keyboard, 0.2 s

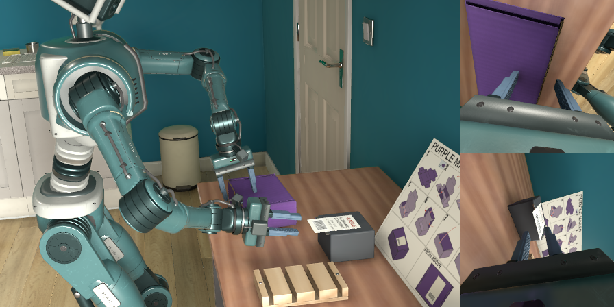R 124 676 1433, 97 18 14, 18 -98 2, 30. L -7 685 1680, 17 99 3, -97 17 -19, 73. Base. Camera 1520, -2 32 95, 100 5 0

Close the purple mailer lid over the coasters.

R> d11 f2 w2 L> r11 x1
